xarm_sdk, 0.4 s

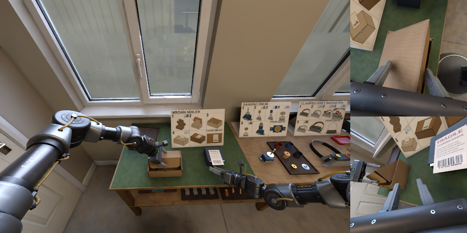R 479 -237 132, 63 66 -41, 36 -72 -59, 38. L 549 51 138, 13 -46 -88, -99 -1 -14, 76. Base. Camera 134 -2 833, 76 -2 -65, -2 -100 0
right.set_servo_cartesian([479.1, -236.6, 131.7, -124.9, -44.0, -18.1])
right.set_gripper_position(292)
left.set_servo_cartesian([549.3, 51.0, 137.8, -171.2, -27.5, -93.2])
left.set_gripper_position(588)
base.move(0.0, 0.0, 0.0)

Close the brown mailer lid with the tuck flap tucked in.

right.set_servo_cartesian([483.9, -263.9, 122.2, -113.1, -30.9, -34.0])
left.set_servo_cartesian([539.6, 51.0, 117.2, -170.8, -27.5, -93.5])
left.set_gripper_position(584)
